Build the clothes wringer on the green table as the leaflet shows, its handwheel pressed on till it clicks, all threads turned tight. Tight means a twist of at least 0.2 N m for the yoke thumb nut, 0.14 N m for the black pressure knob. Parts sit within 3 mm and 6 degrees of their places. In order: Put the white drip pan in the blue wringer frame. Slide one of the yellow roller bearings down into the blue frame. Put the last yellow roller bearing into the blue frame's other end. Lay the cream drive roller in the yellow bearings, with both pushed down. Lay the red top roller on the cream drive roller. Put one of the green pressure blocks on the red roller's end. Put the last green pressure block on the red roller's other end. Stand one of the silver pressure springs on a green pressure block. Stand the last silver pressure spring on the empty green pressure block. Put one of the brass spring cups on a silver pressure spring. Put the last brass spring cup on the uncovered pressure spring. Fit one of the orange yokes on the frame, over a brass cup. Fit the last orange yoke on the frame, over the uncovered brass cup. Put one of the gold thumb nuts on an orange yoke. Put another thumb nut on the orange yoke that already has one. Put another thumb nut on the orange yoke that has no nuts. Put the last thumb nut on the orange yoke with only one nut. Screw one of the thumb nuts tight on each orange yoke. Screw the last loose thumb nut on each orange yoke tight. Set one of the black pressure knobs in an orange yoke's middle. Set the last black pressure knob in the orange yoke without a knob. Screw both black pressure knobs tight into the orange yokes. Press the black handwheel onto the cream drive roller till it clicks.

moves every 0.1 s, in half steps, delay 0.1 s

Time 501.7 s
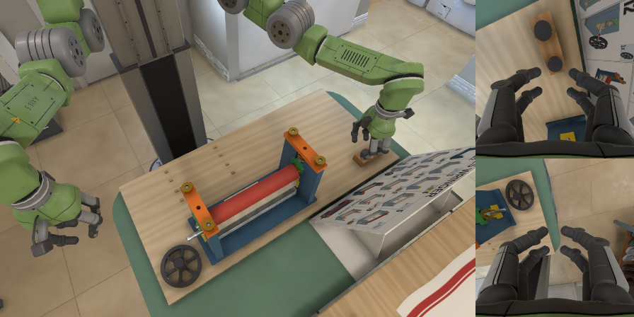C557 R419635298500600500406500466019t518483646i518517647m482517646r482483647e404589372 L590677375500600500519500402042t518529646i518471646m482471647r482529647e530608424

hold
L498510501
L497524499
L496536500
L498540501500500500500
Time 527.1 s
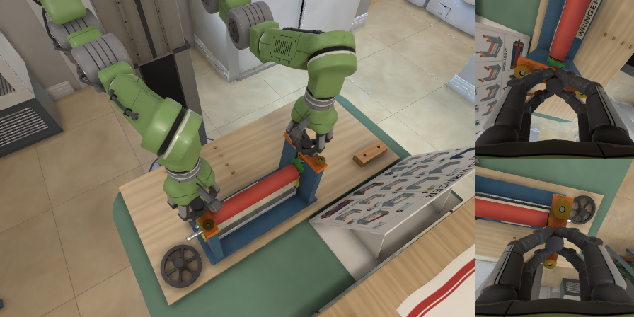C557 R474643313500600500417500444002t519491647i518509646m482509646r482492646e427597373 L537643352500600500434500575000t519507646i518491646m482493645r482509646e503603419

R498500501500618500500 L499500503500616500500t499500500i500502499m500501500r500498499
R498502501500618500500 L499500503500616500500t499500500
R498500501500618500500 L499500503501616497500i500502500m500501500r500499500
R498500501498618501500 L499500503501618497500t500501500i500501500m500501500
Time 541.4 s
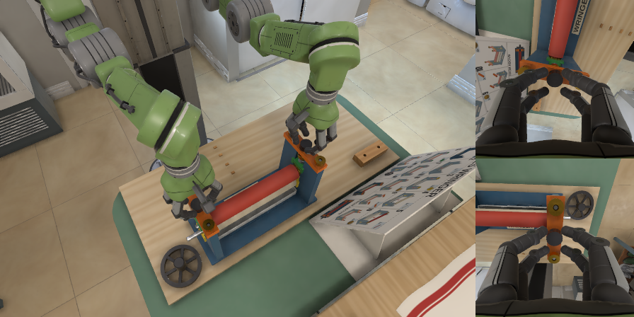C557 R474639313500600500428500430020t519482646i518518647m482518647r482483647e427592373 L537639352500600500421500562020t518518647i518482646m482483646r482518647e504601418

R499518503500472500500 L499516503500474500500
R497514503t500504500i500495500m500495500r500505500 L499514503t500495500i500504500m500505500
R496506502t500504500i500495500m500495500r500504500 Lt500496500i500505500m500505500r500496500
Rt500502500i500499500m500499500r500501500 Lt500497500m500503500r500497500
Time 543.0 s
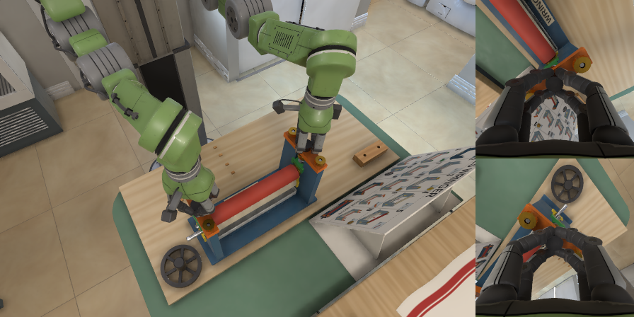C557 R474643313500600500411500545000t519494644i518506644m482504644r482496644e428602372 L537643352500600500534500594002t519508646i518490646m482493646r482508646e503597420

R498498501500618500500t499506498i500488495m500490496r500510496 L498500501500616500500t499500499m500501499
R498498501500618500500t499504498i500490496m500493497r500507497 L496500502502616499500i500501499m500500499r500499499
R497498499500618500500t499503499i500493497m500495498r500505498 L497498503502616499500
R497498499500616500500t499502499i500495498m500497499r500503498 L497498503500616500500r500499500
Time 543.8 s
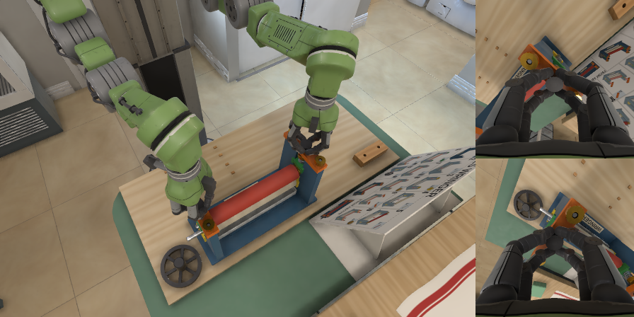C557 R474643313500600499558500582000t519492645i518508646m482506645r482494645e429608370 L537643352500600500588500453001t519508646i518491646m482493645r482507646e502592421

R498500501500616500500i500498499m500501500 L499498503499618498500t500497499i500505498m500504498r500494498e501502497
R496500500500618500500t499501500i500496499m500497499r500503499 L499498503500618500500t500499500i500503499m500503499r500496499e501500497
R496498500500618500500t499503499i500493498m500494498r500506498 L499498503500616500500i500502500m500501500r500497499
R496500502500616500500t499504499i500491497m500492497r500508497 L499498503499616498500t499500500i500501500r500498499
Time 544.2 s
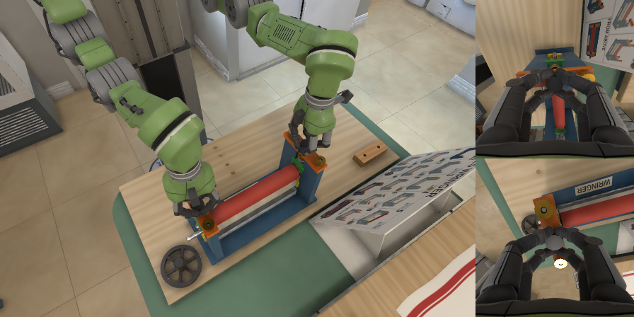C557 R474643313500600499599500510000t519492645i518508646m482507645r482493645e429608370 L537643352500600500523500403001t519508646i518491646m482493645r482508646e502592421

R496500502500616500500i500493497m500494498r500506498 L499498503499618498500i500501500m500500499
R496500502500618500500t500502499i500495498m500497498r500504498 L499500503502618499500i500500499m500499500
R496500502500618500500t500501500i500497499m500498499r500502499e495470504 L499500503502616499500r500499500e505518491
R496500502500618500500t499500500i500498499m500499499r500501499 L499498503500616500500t500500499e504528494
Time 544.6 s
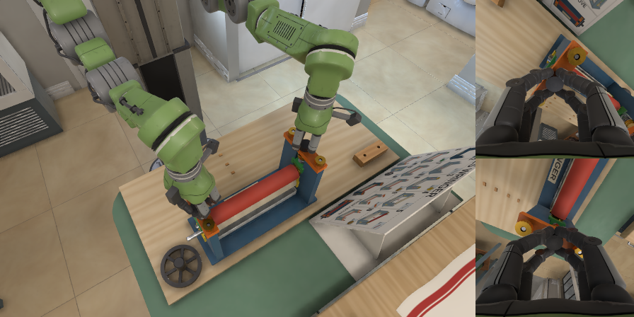C557 R474643313500600499573500432000t519492645i518507646m482506645r482494645e429606371 L537643352500600500442500419003t518509646i518490646m482492646r482508646e502590421

R497500503499606498500i500499499m500499500r500500499e499498498 L499498503498606501500t500501500e503516497
R497500503499588498500t499500500r500501500e498490501 L499500503500588500500t500501500i500501500e503506497
R499500503500560500500t500499501i500499500m500500501r500500501 L501498502500560500500i500500501m500499500r500500499
R499500503500528500500t500496501i500503501m500504501r500496501 L499498503500530500500t500503501i500497501m500496501r500503500
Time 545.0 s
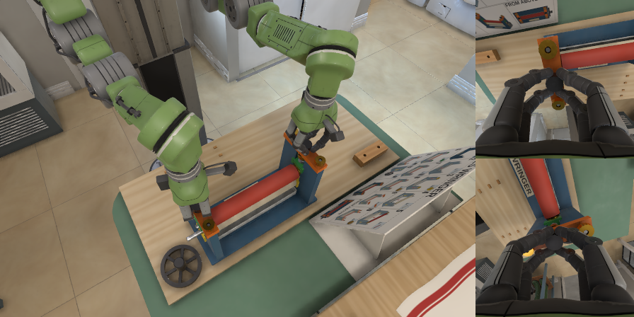C557 R474643313500600500511500401001t519491646i518508646m482507646r482493645e428604371 L537643353500600500403500476004t519509646i518489646m482492646r482509647e502592421

Rt500493501i500508501m500509501r500491501 Lt500507501i500494501m500492501r500507500
Rt499492501i500509501m500510501r500490501 Lt500508501i500493501m500491501r500508501
R499498503500500500500t499492500i500508500m500509500r500489501 Li500495500m500493500r500507500
Ri500504500m500504500r500492501 Lr500504500
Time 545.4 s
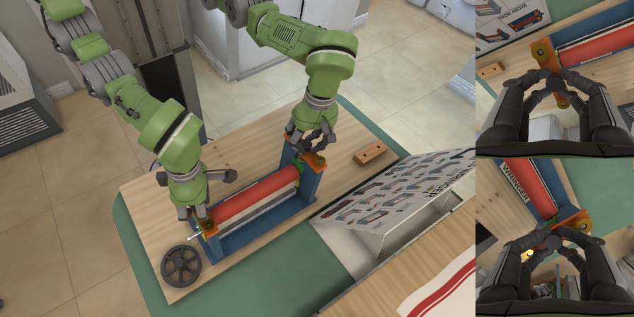C557 R474643313500600500504500400015t519484647i518515647m482515647r482486646e428604371 L537643352500600500401500484016t519516647i518484647m482485647r482515647e502592421

Rt500499500r500497500
Rr500500501
Rr500501500
L498500501
R499494503 L498494501
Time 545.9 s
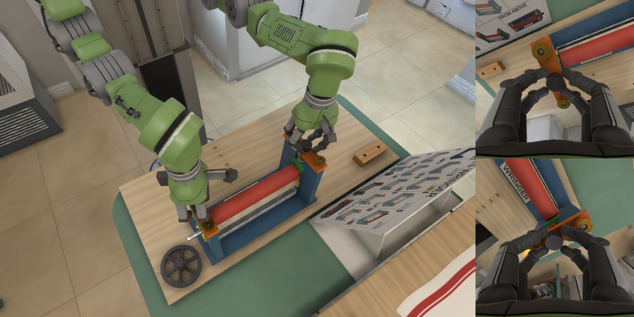C557 R474643313500600500504500400019t518482647i518518647m482517646r482482647e428604371 L537643353500600500401500483019t519518647i518483647m482482646r482518647e502592421

R499486503 L499486503
R499482503500490500500 L499480503500484500500
R499482503500470500500 L499484503500458500500
R497488503500448500500 L499488503499428498500
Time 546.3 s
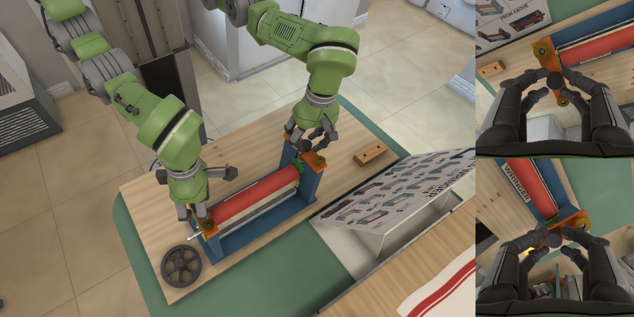C557 R474640313500600500509500400019t518482647i518518647m482517646r482482647e428602371 L537640352500600500403500475019t519518647i518483647m482482646r482518647e503591420

R497494503500430500500 L497494503500402500500
R498498501500420500500 L497498503500388500500
R498498501500416500500 L499500503500384500500
R499500503500424500500 L498500501500384500500
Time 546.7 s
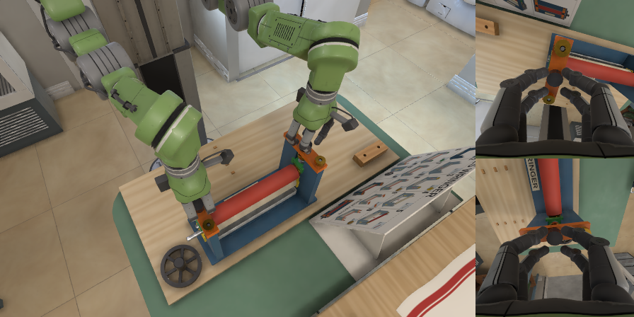C557 R474639313500600500558500418019t518482647i518518647m482517646r482482647e428599372 L537639353500600500443500418019t519518647i518483647m482482646r482518647e503595420

R499506503500438500500 L498498501498384501500
R499512503500458500500t500506500i500495500m500495500r500505500 L499498503500384500500
R497516503 L499498503500384500500e502508495
R499514503500496500500t500506500i500495500m500495500r500505500 L499498503500384500500e501498497
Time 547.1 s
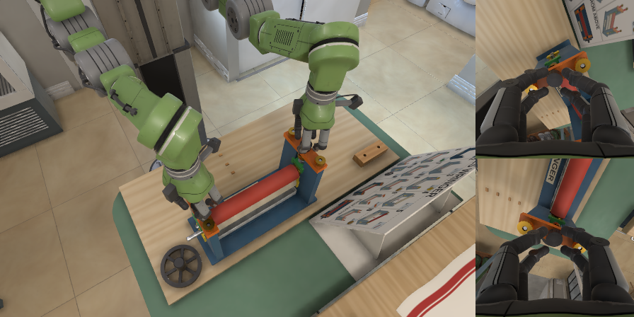C557 R474641313500600500585500447015t518485647i518516647m482516647r482484647e427599372 L537639353500600500525500403019t519518647i518482647m482482646r482518647e503599419

Rt500501500m500498500 L497500503500382500500e501498497
R498500501t500508497i500490496m500490496r500510496 L499498503500382500500e501500497
Rt500515493i500480491m500480491r500520491e497482503 L498498501500384500500e503500497
Rt500519491i500475487m500475487r500525487e497482503 L498498501500384500500e502502495
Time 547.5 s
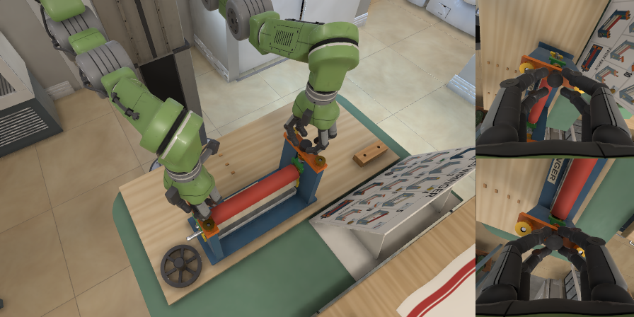C557 R474643313500600500585500447004t518490646i518510646m482509645r482491645e427599372 L537639353500600500589500455019t519518647i518482647m482482646r482518647e503599419

Rt500510495i500486493m500488494r500513494 L499500503500384500500e505504496
Rt500506497i500491496m500493497r500508496 L499498503500384500500e503500497
Rt499504498i500493497m500495498r500506497 L499498503500384500500e503498497
Rt499504499i500494498m500496499r500505498 L496498502500384500500e503500497
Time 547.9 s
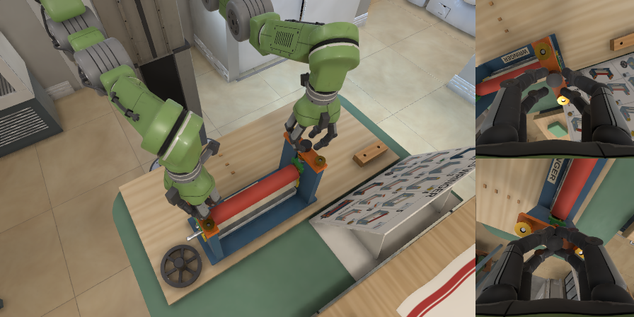C557 R474643313500600500585500447000t519493645i518508645m482506644r482493645e427598373 L538639353500600500593500538019t519518647i518482647m482482646r482518647e503599419

Rt499504499i500494498m500496499 L496500502498384501500e503502497
L499498503498384501500e504500498
Rt499503499i500495498m500497499r500504499 L499498503500382500500e503500497
Rt499502499i500497499m500499499r500502499 L499498503500382500500e503500497
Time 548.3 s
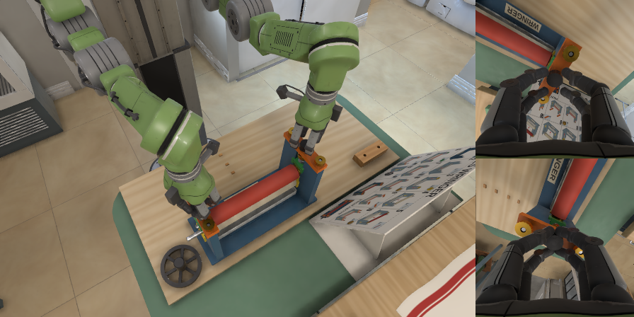C557 R474643313500600500585500447000t519493646i518509645m482507645r482492645e427598373 L537639353500600500533500594019t519518647i518482647m482482646r482518647e503599419

Rt499501499i500498499m500500499 L498498501500384500500e503500497
Rr500502499 L498498501500384500500e503498497
Ri500499499m500501500r500501499 L496500502500382500500e503502497
Ri500498499m500499500r500502499 L497502503500394500500
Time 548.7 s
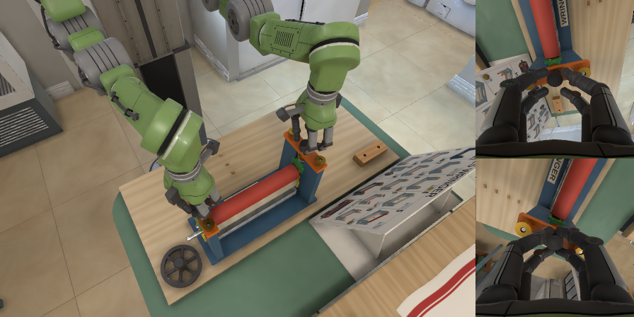C557 R474643313500600500585500447002t519492646i518509646m482507645r482491645e427598373 L537639352500600500450500587019t519518647i518482647m482482646r482518647e504599418

Rt500504498i500494498m500496499r500505498 L499506503499412498500
Rt500505498i500493497m500494498r500507498 L499510503499440498500t500494499i500505500m500504500r500495500
L498516501
L498514501t500494500i500505500m500504500r500495500
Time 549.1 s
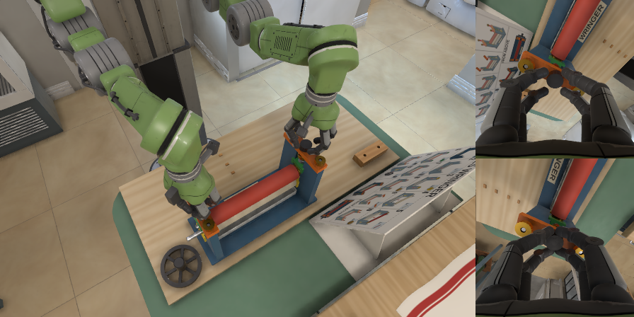C557 R474643313500600500585500447000t519492645i518509645m482506645r482492645e427598373 L537641353501600500412500547015t519515647i518484647m482484646r482516647e504604418

L499506503498500501500t500495500i500505500m500504500r500495500
Rt499503499i500495498m500497499r500504498 Lt500496500i500505500m500504500r500495500
Lt500495500i500505500m500504500r500495500
Rt499502499i500497499m500499499r500503499 Lt500494500i500501500m500505500r500495500
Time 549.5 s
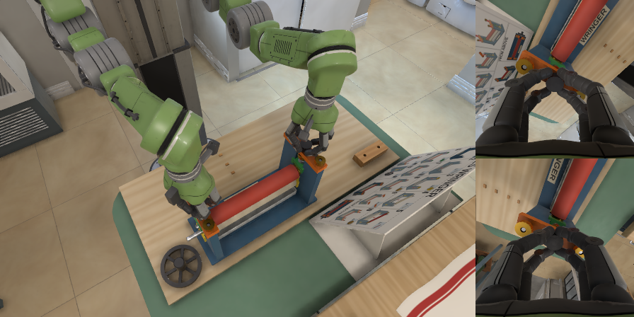C557 R474643313500600500585500447000t519492646i518509645m482507645r482492645e427598373 L537643353500600499412500547005t519510647i518489647m482488646r482511647e504605418

R499498503500510500500r500502499 L498498501500516500500i500500499m500505500r500499499
R498498501500530500500 L499500503502542499500m500505500r500500499
R498498501500552500500t500502499i500498499m500499500 L499500503502572499500m500506500
R498498501500570500500t500503499i500497499m500497500r500503499 L498500501500596500500t499485492i500521490m500519490r500479490
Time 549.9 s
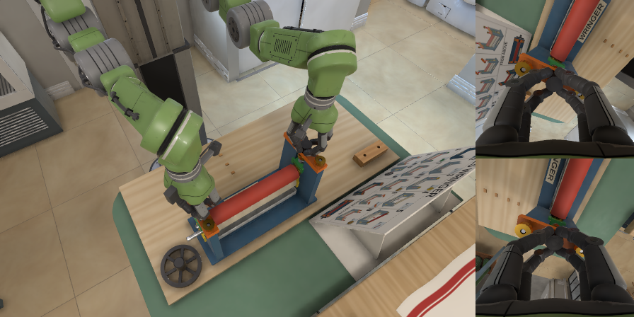C557 R474643313500600500576500435001t519492646i518509645m482508645r482492645e427599372 L537643353500600500423500564002t520506647i518488647m482492647r482510647e503603418

R499498503500580500500t500504498i500495498m500496498r500505498 L499500503500612500500t499474483i500538477m500534476r500462476
R499498503500582500500t499505498i500493498m500494498r500506498 L499498503500616500500t498466472i500548459m500545458r500451458
R499498503499576498500t499506498 L499496503500618500500t498469475i500546461
R497498503499564498500t499505498i500495498 L497496503500616500500m500543460r500454460
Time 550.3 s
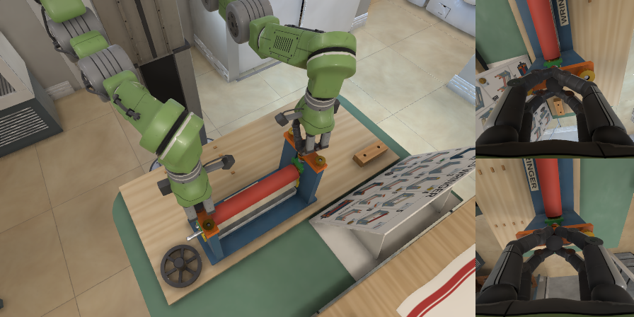C557 R474643313500600500529500404000t519492646i518507645m482507645r482492645e428603372 L537643352500600500492500600000t520499644i518493645m482496645r482505645e503600420

R497498503500542500500t500504498i500497498m500497498r500505498 L497496503500616500500
R499498503500520500500t500499500i500502500m500502500r500499500 L497496503500616500500
Rt500493500i500508501m500508501r500492501 L497496503500618500500
Rt500491501i500510502m500510502r500491502 L499496503500616500500t498473478
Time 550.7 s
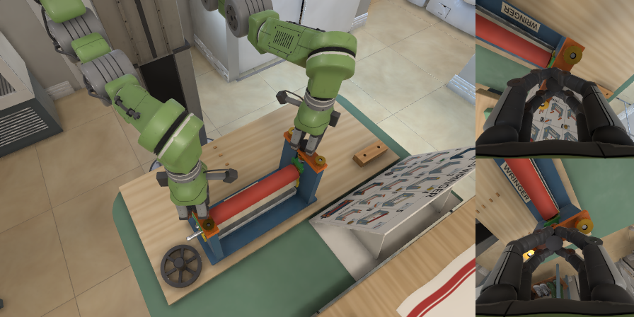C557 R474643313500600500503500400002t519490646i518508645m482508645r482491645e428604371 L537643352500600500570500571000t520497642i518492646m482496645r482505645e502596420

Rt499492500i500510501m500511501r500490501 L500496504500616500500i500547459
Ri500505501m500506501 L500496504499616498500m500542461r500456461
Rt500499500m500502500r500498500 L500496504501618497500t498475480m500541462e501490497
L502498504502618499500t498476481i500549458
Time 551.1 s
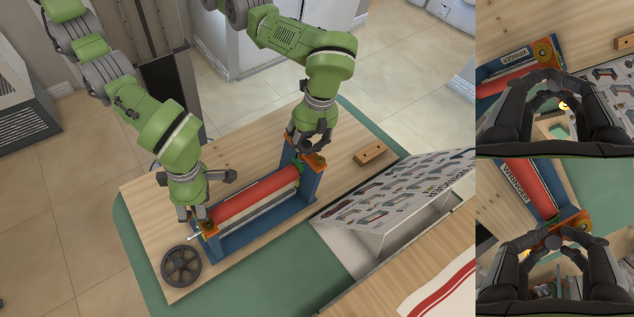C557 R474643313500600500504500400020t518482646i518518647m482518646r482482647e428604371 L537643352500600500600500495000t520495641i518490646m482498644r482504645e502593421

Ri500499500e502488499 L502498504500618500500m500540463e503502497
L500498504500618500500
L502500504499618498500m500540464e503500497
L503502501500618500500r500454459e503504497
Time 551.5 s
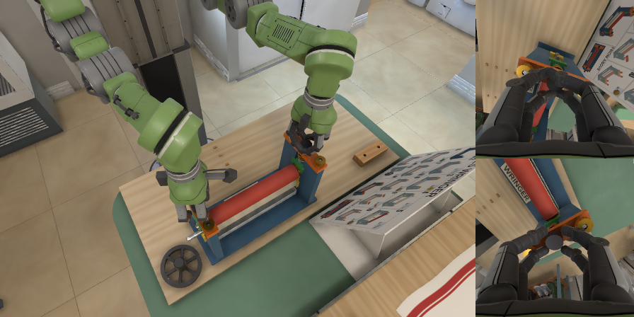C557 R473643313500600500504500400019t519482647i518518647m482518646r482482647e428603372 L537643353500600500562500421000t521493640i518488647m482499643r482505645e502592421

L504502500500618500500i500551457
L503502501500618500500e503498497
Re501498497 L501502502502618499500e502508495
L502502504502618499500
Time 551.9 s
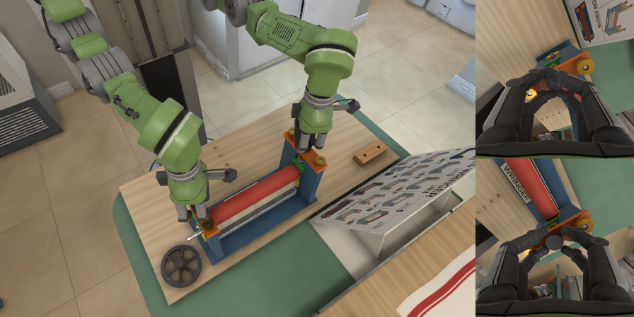C557 R474643313500600500504500400019t519482647i518517647m482518646r482482647e428603371 L537643353500600500482500402000t521493640i518488647m482500643r482507646e502592421

Re501496497 L500502500500620500500e503500497
Re501496497 L500502500500620500500e503504497
L500502500500608500500r500453458
L498504501502590499500
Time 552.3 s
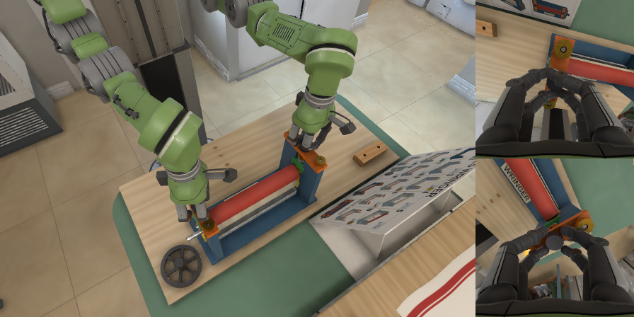C557 R474643313500600500504500400019t519482647i518517647m482518646r482482647e428603372 L537642353500600499414500449000t521493640i518488647m482500643r482507646e502592421

L500502500500562500500t498481485i500548462m500534470r500456463
L497502499501530502500t498497496i500531481m500517488r500473482
Lt499517505i500505497m500492502r500499497
Lt499524507i500495500m500481505r500508500
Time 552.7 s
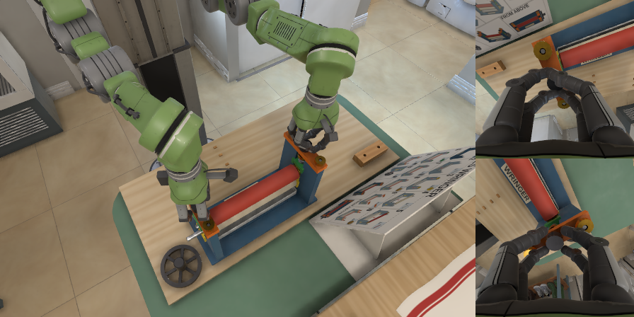C557 R474643313500600500504500400019t519482647i518517647m482518646r482482647e428603372 L538642353500600499401500483000t521494640i518488647m482502642r482510647e502590421

L494502501t498523507m500481505
Lt498522507i500495500m500478506r500508501
Lt497523507m500479505
Lm500493501
